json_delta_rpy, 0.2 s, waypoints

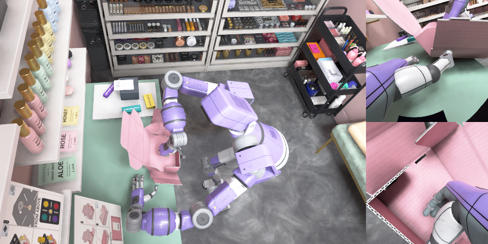R 400 -37 851, -42 -22 -88, 91 -7 -41, 59, tips 2 1 125, 20 71 125, 4 79 124, -13 88 122. L 562 165 820, -33 -25 -91, -14 97 -21, 63, tips 92 -70 74, 28 -142 98, 5 -153 102, -18 -146 97. Base. Camera 566 588 2180, -17 -51 -84, -98 18 8

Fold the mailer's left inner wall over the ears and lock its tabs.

{"right": {"position": {"x": 7.6, "y": 16.5, "z": -7.7}, "rotation": {"roll": 4.8, "pitch": -3.8, "yaw": -1.7}, "grip": 0.44, "thumb": {"thumb_x": 12.0, "thumb_y": 16.0, "thumb_z": 1.0}, "index": {"index_x": 1.0, "index_y": 7.0, "index_z": 0.0}, "middle": {"middle_x": 0.0, "middle_y": 2.0, "middle_z": 1.0}, "ring": {"ring_x": 0.1, "ring_y": -6.2, "ring_z": 0.0}}, "left": {"position": {"x": 3.0, "y": 16.0, "z": -1.9}, "rotation": {"roll": 0.1, "pitch": 0.7, "yaw": 1.0}, "thumb": {"thumb_x": 0.0, "thumb_y": -1.0, "thumb_z": -1.0}, "index": {"index_x": 0.1, "index_y": 0.0, "index_z": 0.0}, "middle": {"middle_x": 0.0, "middle_y": 0.2, "middle_z": 0.6}, "ring": {"ring_x": -0.2, "ring_y": -1.5, "ring_z": -1.3}}, "base": {"forward": 0.2, "left": -0.1, "turn_left": 0.0}}
